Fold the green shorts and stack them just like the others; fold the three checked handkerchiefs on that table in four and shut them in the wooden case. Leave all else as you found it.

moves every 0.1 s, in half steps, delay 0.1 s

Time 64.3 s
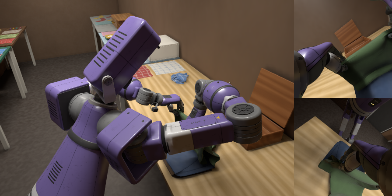C529 R547659451539591514415541468002t514532625i521549625m503549626r488548622e560597385 L530660498541590515416543468003t517465624i524446626m505448627r488452622e430617530

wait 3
R496502499 L498502498
R481518492 L483518492500500498500
R466534486502500498500 L466534486
R460540483 L458542483502500498500
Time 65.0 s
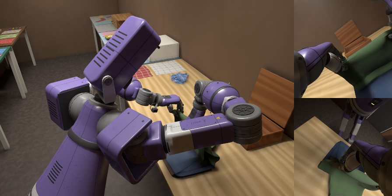C529 R545662450539591514415541468002t514532625i521549625m503549626r488548622e560599384 L527662497541590515416544468003t517465624i524446626m505448627r488452622e427620530

R460540483 L458540483501500496500
R460542483 L458542483e473530497
R458542483e501512504 L458542483502500498500e473526497
R458540483e501510508 L458540483e473530495
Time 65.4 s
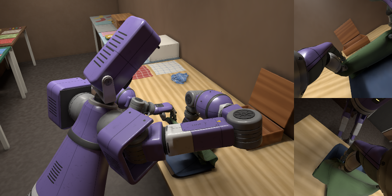C529 R536671447540591515415542468002t514532625i521549625m503549626r488548622e561602385 L518671493543589516417546469003t517465624i524446626m505448627r488452622e421627530

R457540481 L455542482500500498500e471530494
R458540483 L456542483500500498500
R458538483 L458540483501500496500
R458540483 L458542483
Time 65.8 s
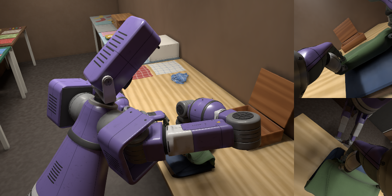C529 R526680443540591515415542468002t514532625i521549625m503549626r488548622e561606387 L508680490545588516418548469003t517465624i524446626m505448627r488452622e414634528

R460538483 L458538483502500498500
R466530486 L466532486
R477522491 L477524491
R487512496 L487512496
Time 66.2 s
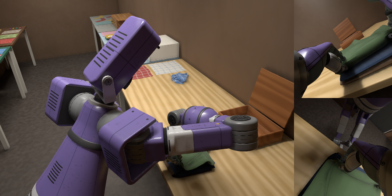C529 R518687440540591515415542468003t514532625i521549625m503549626r488548622e561610390 L501688486547587517419550470003t517465624i524446626m505448627r488452622e409640526

L494506499
R498500498 Le504498499
hold
hold
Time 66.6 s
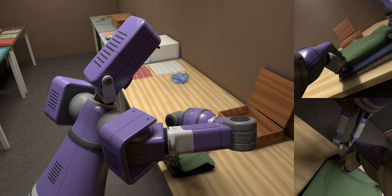C529 R517688439540591515415542468003t514532625i521549625m503549626r488548622e561610390 L500688486547586518419550470004t517466625i524446626m505448627r487451623e409639526

R500500500
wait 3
R496500499t504532487i498483492m502492495r500501500 L494502501500498498500t502470487i496518492m500509494r500499499
R494500497t502516495i500501500m501506499r500507500 L490502501501498496500t500487495i497503497m499496498r500493500
R489498495t501495499i500518500m500517500r500518500 L486498502503500492500t498508500i498486500m500487499r499479500
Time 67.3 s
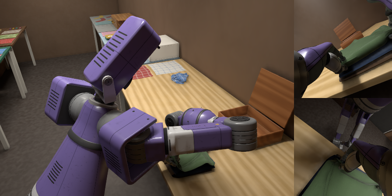C529 R517688439540591515415542468004t514532625i521550626m503551626r487551623e561610390 L499688486549585518420552470005t517465624i523445626m504446626r487449622e408640526

R487494496t501487500i500522501m501526501r500519499 L484494504505500489500t498516500i499482499m500484499r500477500
R487490496t501483500i499520499m501520499r501516499 L487492506504500487500t498519500i499481499m501485499r501481499
R490488497i500513499m501510499r500510499 L489490505504500487500i499490500m500488500r501491499
R494486497t500496500i500505499m500501499r500506500 L489488505505500489500t500504500i499497500m500494500r500497499
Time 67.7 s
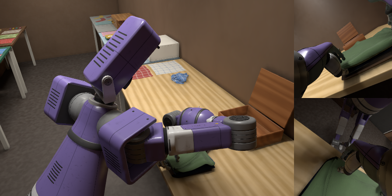C529 R514687438540591515415542468041t515519624i521574626m504576626r488572622e561610391 L496686487556580521425560472041t514482624i521425625m504428625r488425622e402641525

R494486497i500501500 L489488507503500492500t501499500
R494486497t500501500i500499500 L491488509503500492500
R494486499t500501500 L493488509503500492500
R496488499e497486506 L495490507503500494500
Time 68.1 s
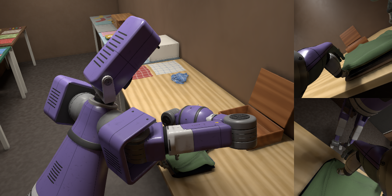C529 R512683438539591515415542468041t515519624i521575625m504575625r488574622e561608391 L494683489561576523429565473041t515481624i521425625m504425625r487425621e397640524

R496492499 L495494505
R498496500 L496498502500500498500
hold
hold
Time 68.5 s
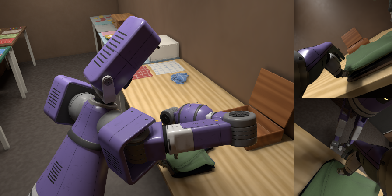C529 R512682437539591515415542468041t515519624i521574625m504575625r488574622e561606391 L493683490563574523431567474041t515481624i521425625m504425625r487425621e396639524

R505496495500506502500 L501498506500498502500
R511490491501514506500 L501494510e505488505
R516484486499522510500 L502490514498496502500
R522482483500528512500 L502490518499496504500
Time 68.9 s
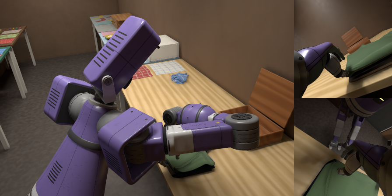C529 R514680435537592511411539476041t515519624i521574625m504575625r488574622e561606385 L494681492561575524430566472041t515481624i521425625m504425625r487425621e396637525

R526482483500532512500 L503490520499496504500
R526482483500532512500 L503488520497494504500
R524484485500530512500 L503488520497494504500
R526486485498530512500 L505488520499494504500
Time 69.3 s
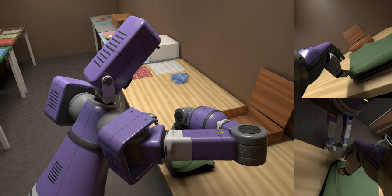C529 R519676431529596503404530499041t515519624i521574625m504575625r488574622e560607370 L494679496558578525429563468041t515481624i521425625m504425625r487425621e395634525

R526490485498530512500 L505488520499494504500
R528492486500532512500 L505488520499494504500
R527494489500532512500 L505490520499496506500
R527496489500530512500 L506488519499496506500
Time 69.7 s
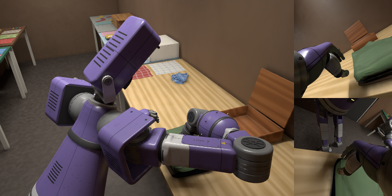C529 R525674428520598497404520522041t515519624i521574625m504575625r488574622e557608358 L495677500554580526428560465041t515481624i521425625m504425625r487425621e395631526

R525498489504528514500 L506488519497494504500
R525498491510528513500 L506490517497492506500
R523500491512528515500 L508492515497494506500
R523500491512528515500 L508490513495494507500
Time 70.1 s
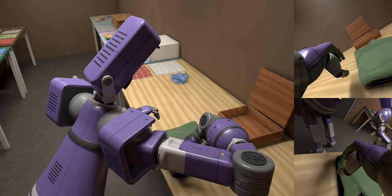C529 R530674426509600499410508542041t515519624i521574625m504575625r488574622e552611348 L496675504549583526427556460041t515481624i521425625m504425625r487425621e397629527

R525500493514528514500 L506490515495494509500
R523502493514526514500 L506490513497494508500
R523502493512526515500 L506490513497494506500
R525502493512526517500 L508490515495494507500e515482506
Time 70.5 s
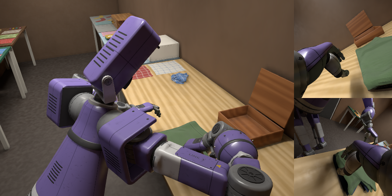C529 R535674425498600508421493561041t515519624i521574625m504575625r488574622e546612338 L497673507543587526426550455041t515481624i521425625m504425625r487425621e399627528

R523504493514526516500 L508490515495494507500
R523506493514526514500 L508490515495494507500
R524504495512526515500 L508490515495494507500
R524506495512526515500 L510490513497494508500
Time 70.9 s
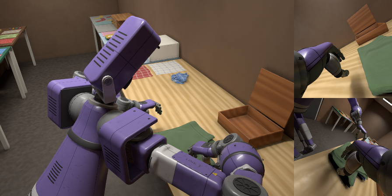C529 R540675424489597520436478574041t515519624i521574625m504575625r488574622e541613332 L499671511537590524426544449041t515481624i521425625m504425625r487425621e402623529

R526508497512526515500 L510490515497492508500
R526508497512526515500 L510490515495494507500
R520506497510522513500 L507490511497496504500
R514504498507516509500 L505492507499496504500
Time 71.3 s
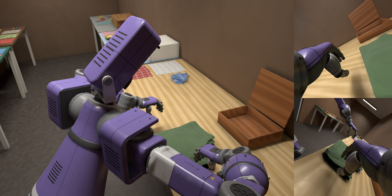C529 R544676423483594531454465582041t515519624i521574625m504575625r488574622e538614329 L501669513531592523426539445041t515481624i521425625m504425625r487425621e405621530

R506502499504508503500
hold
hold
hold
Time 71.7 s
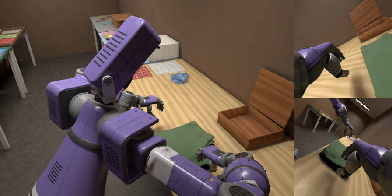C529 R545677423483593533457463582041t515519624i521574625m504575625r488574622e537614328 L501668514530593523426538444041t515481624i521425625m504425625r487425621e406620530

hold
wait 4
R510504503500506500500
R521506507500512500500
R532510512498520500500
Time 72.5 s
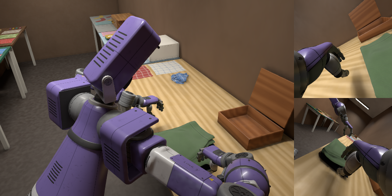C529 R547677424484593534461463584041t515519624i521574625m504575625r488574622e538614328 L501668514530593523426538444041t515481624i521425625m504425625r487425621e406620530

R538512515498526500500
R542514515498526498500
R542514515498526498500
R542512517500528500500
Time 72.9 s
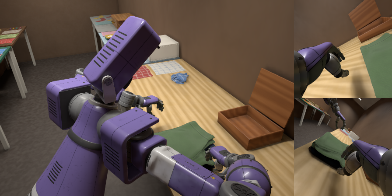C529 R557680427491593534478465591041t515519624i521574625m504575625r488574622e539614330 L501668514530593523426538444041t515481624i521425625m504425625r487425621e406620530

R542512517500528500500
R542514517498528498500
R540512517498526498500
R532510512500520498500
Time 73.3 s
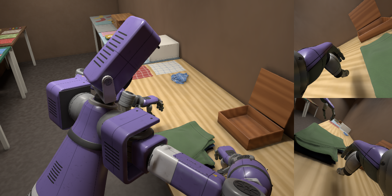C529 R566683431499594534498465594041t515519624i521574625m504575625r488574622e542614333 L501668514530593523426538444041t515481624i521425625m504425625r487425621e406620530

R525508509500516498500
hold
R502500502500502500500
hold
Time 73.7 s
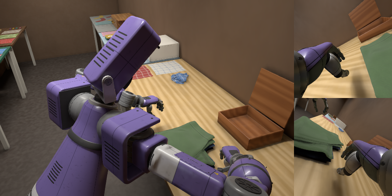C529 R570684432502594534504466594041t515519624i521574625m504575625r488574622e542614334 L501668514530593523426538444041t515481624i521425625m504425625r487425621e406620530

hold
R486494500496502501500t500505500i500495500m500494500r500494500
R470488500492502501500t500511500i500489500m500488500r500489500
R458484501490502501500t500511500i500488500m500488500r500489500
R450482502486504502500t500506500i500495500m500494500r500494500
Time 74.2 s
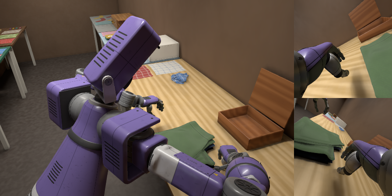C529 R565683432501595531505469595026t515526624i521567625m504567626r488567622e541614332 L501668514530593523426538444041t515481624i521425625m504425625r487425621e406620530

R442482505484506502500t500503500i500497500m500497500r500497500
R438486506482506500500t500501500
R435490508480508501500t501509497i500493498m500496498
R433496513480508503500t499500500i500499500m500500499
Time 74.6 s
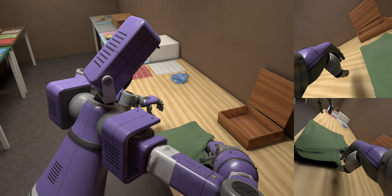C529 R552679433502598518509482598017t515530624i521562625m504562626r488562622e540613331 L501668514530593523426538444041t515481624i521425625m504425625r487425621e406620530

R436508516480510503500t500507498i500496499m500498499
R438520520482510502500t499497502i500503501m500502501
R446524519486508502500t500502500i500499500m500499500
R462522515490506501500t500497502i500503501m500502501
